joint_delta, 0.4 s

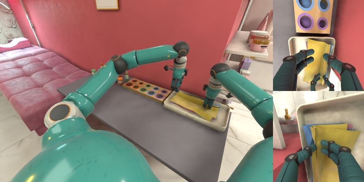R joints 125 52 -71 73 82 -88 -131, 695 -136 40, 28 0 -96, -96 1 -28, 11, tips 0 -14 146, 12 14 147, -12 14 147. L joints 138 42 -74 69 -90 95 57, 651 37 113, 25 0 -97, 97 0 25, 23, tips 0 21 146, 12 -19 147, -12 -20 147. Torso joints 251. Base. Camera 16 -157 503, 65 52 -55, 61 -79 -2

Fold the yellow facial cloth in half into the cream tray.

R499497499494499502497489t500508500i500492500m500492500 L500500500500500500500501t500500500i500499500m500500500 B500500500
